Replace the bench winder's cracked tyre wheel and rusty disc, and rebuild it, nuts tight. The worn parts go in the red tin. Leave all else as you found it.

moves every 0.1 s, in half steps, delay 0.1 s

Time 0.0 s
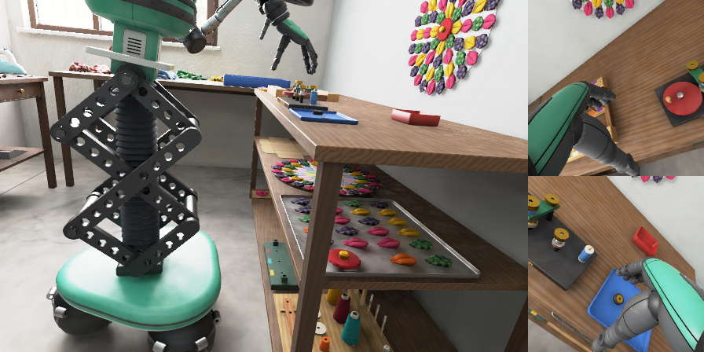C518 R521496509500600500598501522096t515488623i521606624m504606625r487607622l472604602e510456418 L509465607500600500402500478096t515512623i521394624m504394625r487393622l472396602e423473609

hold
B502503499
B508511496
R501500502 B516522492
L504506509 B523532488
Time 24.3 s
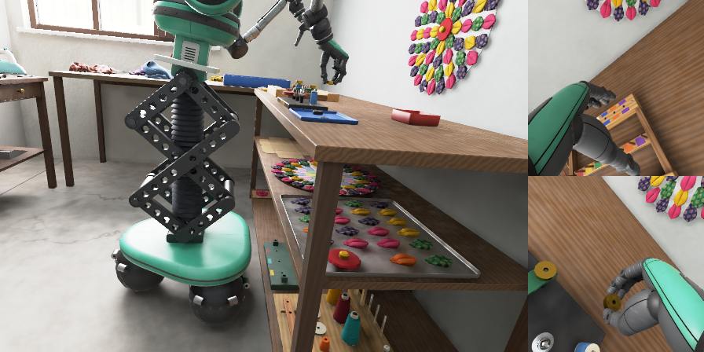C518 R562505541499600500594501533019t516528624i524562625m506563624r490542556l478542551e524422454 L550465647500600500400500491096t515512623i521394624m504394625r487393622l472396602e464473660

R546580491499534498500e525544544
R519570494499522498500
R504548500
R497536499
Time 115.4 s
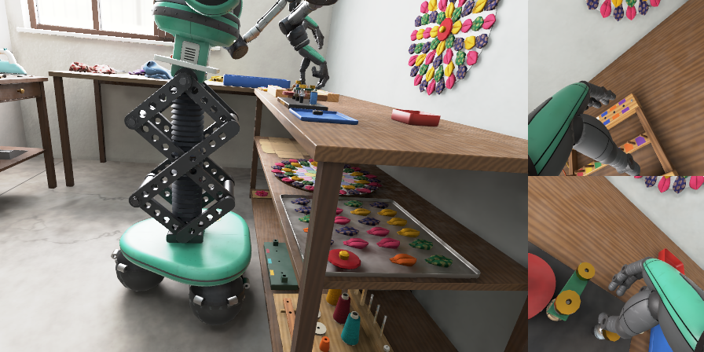C518 R545508551499600500600501509034t520522624i524571625m507571625r490541566l479539560e530445464 L550466648500600500400500491096t515512623i521394624m504394625r487393622l472396602e464473660

R497500468t493501500
R485502471t494498500
R479500481t497496500
R473500492t499495501
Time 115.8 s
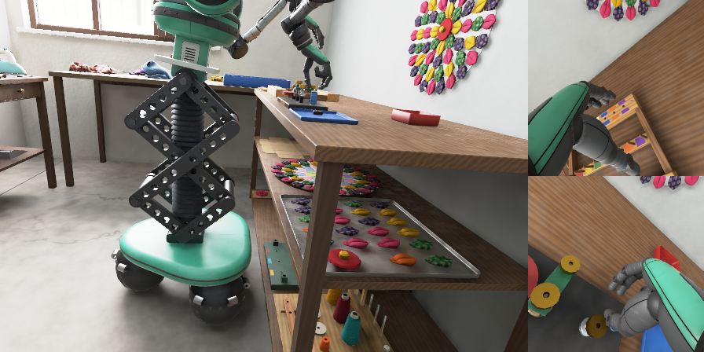C518 R545508544500600500600500509028t513529623i524571625m507571625r490541566l479539560e528444457 L550465647500600500400500491096t515512623i521394624m504394625r487393622l472396602e464473660

R472500501t501495501e501498508
R475500513t503494501e506496519
R481500521t504495501
R490500528t506497501
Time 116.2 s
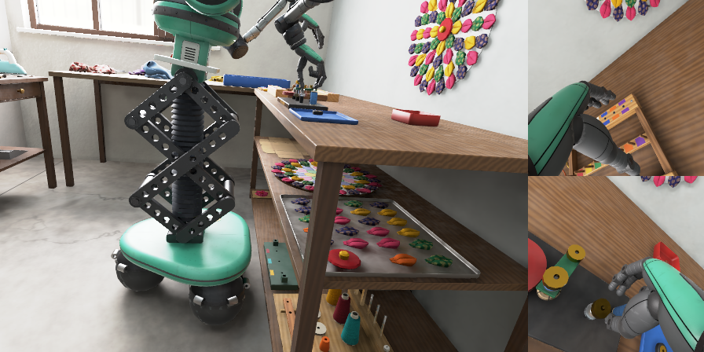C518 R540508544500600500600500509033t510523624i524571625m507571625r490541566l479539560e528444458 L550465647500600500400500491096t515512623i521394624m504394625r487393622l472396602e464473660

R501500532t507500501
R512498528t508503500
R524498520t506505500
R527500508t503506499
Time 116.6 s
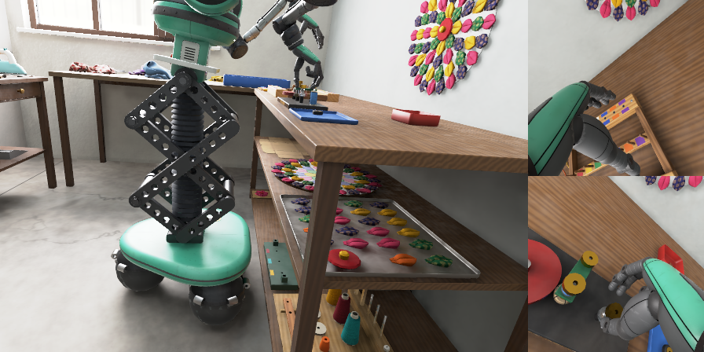C518 R539509550500600500600501509039t516517625i524571625m507571625r490541566l479539560e530445464 L550466647500600500400500491096t515512623i521394624m504394625r487393622l472396602e464473660

R529500496t500507499
R525500487t498505499
R519500479t496504500
R510500472t494503500e492492475
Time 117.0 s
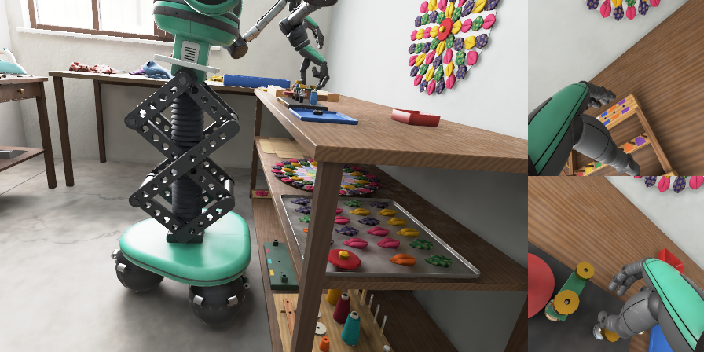C518 R545509550499600500600501509034t521522624i524571625m507571625r490541566l479539560e530445463 L550466647500600500400500491096t515512623i521394624m504394625r487393622l472396602e464473660

R497500468t493500500
R486500473t492497500
R476502480t493494501
R471502489t495492501
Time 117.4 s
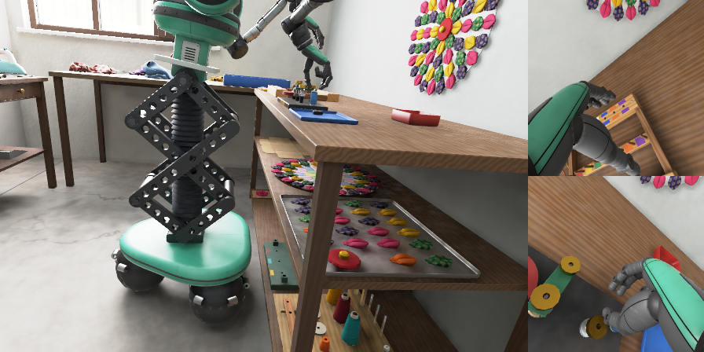C518 R546508545500600500600500509027t516529623i524571625m507571625r490541566l479539560e528444458 L550466647500600500400500491096t515512623i521394624m504394625r487393622l472396602e464473660

R468502501t498491501
R471500513t501491501
R481500521
R492500527t504497501
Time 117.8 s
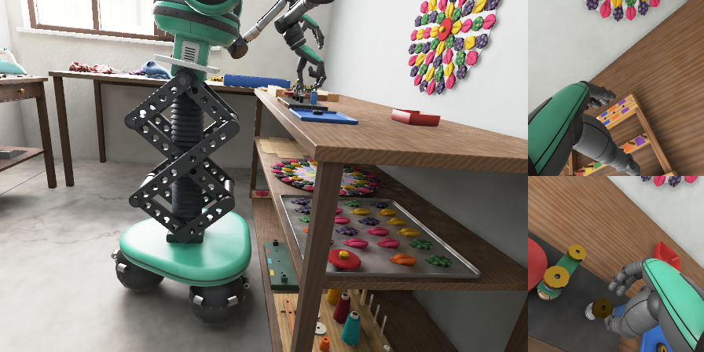C518 R540509544500600500600500509035t510521624i524571625m507571625r490541566l479539560e528445458 L550465647500600500400500491096t515512623i521394624m504394625r487393622l472396602e464473660

R501500528t504500500
R511498526t506503500e508494525
R521498519t506505500
R527498508t504507500
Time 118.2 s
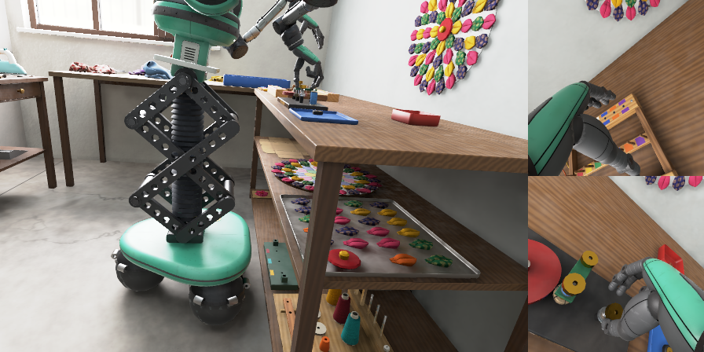C518 R539509550499600500600501509041t514515625i524571625m507571625r490541566l479539560e530445464 L550465647500600500400500491096t515512623i521394624m504394625r487393622l472396602e464473660

R530500498t501509499
R527500486t499510499
R520500476t497509499
R511500469t494506499
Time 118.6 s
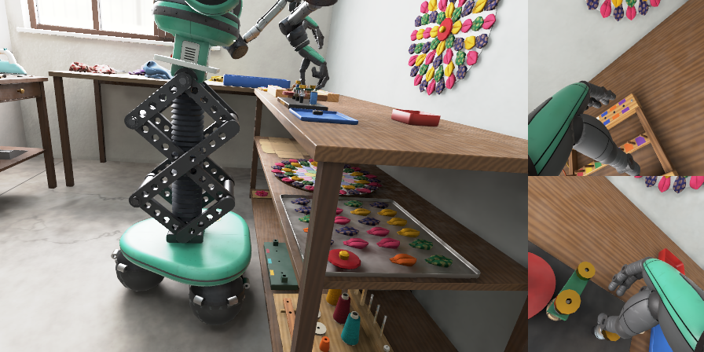C518 R545509551499600500600501509035t521521625i524571625m507571625r490541566l479539560e530445464 L550466648500600500400500491096t515512623i521394624m504394625r487393622l472396602e464473660

R499500468t493502499
R488500472t493498500
R478500479t494495501
R472500490t496494501
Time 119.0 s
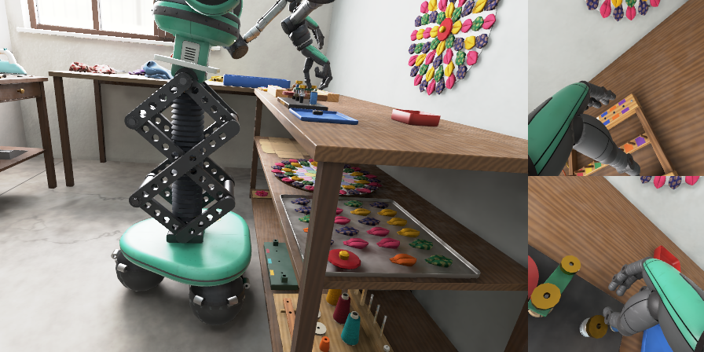C518 R545509545499600500600501509027t515530623i524571625m507571625r490541566l479539560e528445458 L550466647500600500400500491096t515512623i521394624m504394625r487393622l472396602e464473660

R470502502t498492501e503496507
R466502512t501491501
R463498520t503493501
R470498517t505496501
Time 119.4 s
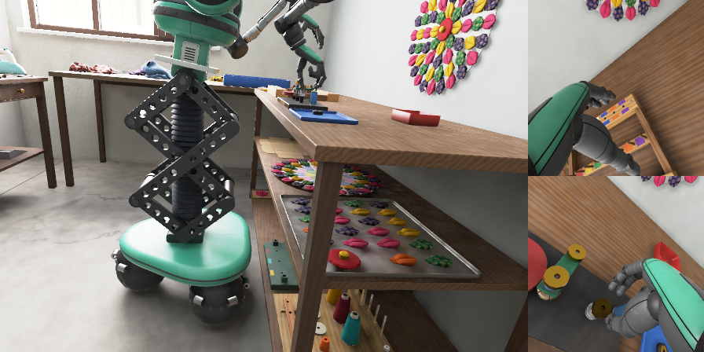C518 R539509544500600500600500509033t510523624i524571625m507571625r490541566l479539560e528445458 L550466647500600500400500491096t515512623i521394624m504394625r487393622l472396602e464473660

R488500507t503500500
Rt502502500
Rt501503500
hold
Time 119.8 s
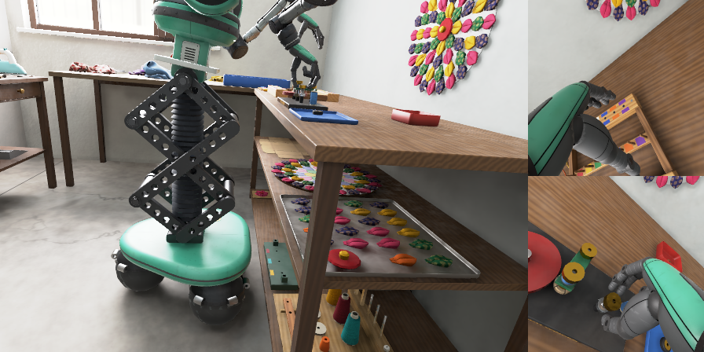C518 R536509547500600500600500509036t514520624i524571625m507571625r490541566l479539560e529445461 L550466647500600500400500491096t515512623i521394624m504394625r487393622l472396602e464473660

R508498509
R522498521
R530500524
R530500520
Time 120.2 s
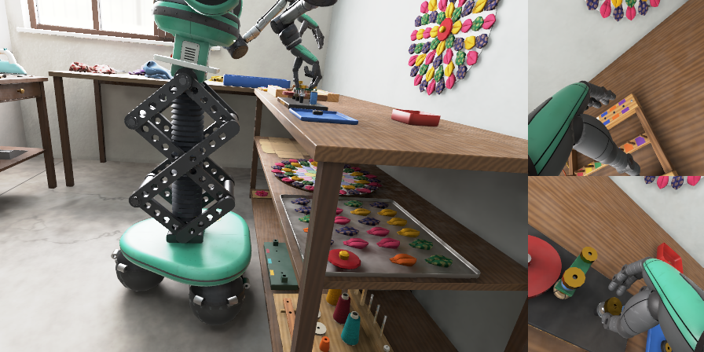C518 R538509549499600500600501509036t515521625i524571625m507571625r490541566l479539560e530445463 L550465647500600500400500491096t515512623i521394624m504394625r487393622l472396602e464473660

R530500509t501506499
R532500497t499508499
R529500485t498508498
R519500474t496507499e492490477
